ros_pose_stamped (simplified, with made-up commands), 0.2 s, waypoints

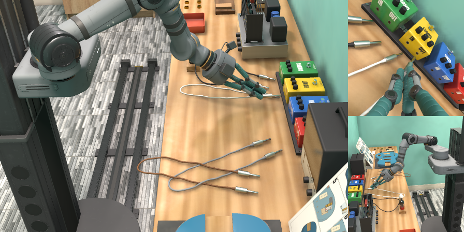R 670 80 45, 79 0 -61, 61 0 79, 8. Base. Camera 497 -1173 884, -7 80 -59, 100 4 -6
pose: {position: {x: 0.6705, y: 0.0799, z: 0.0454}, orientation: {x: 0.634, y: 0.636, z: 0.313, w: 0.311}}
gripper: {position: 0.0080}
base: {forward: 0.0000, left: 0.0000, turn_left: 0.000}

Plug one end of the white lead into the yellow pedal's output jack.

pose: {position: {x: 0.6766, y: 0.0793, z: 0.0454}, orientation: {x: 0.631, y: 0.638, z: 0.314, w: 0.310}}
gripper: {position: 0.0004}
base: {forward: 0.0000, left: 0.0001, turn_left: 0.000}
